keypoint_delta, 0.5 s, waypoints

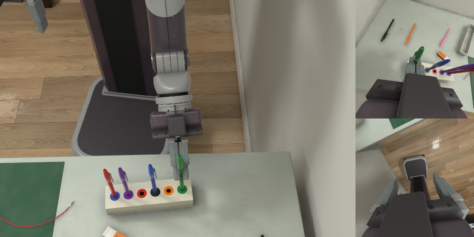R -344 579 637, 0 100 0, -99 0 16, 94. L -23 743 379, 7 64 -76, -100 0 -9, 6. Camera 847, -3 83 56, 100 4 0

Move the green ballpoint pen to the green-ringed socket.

R500500500500500500500500500 L500514500506500501494500500
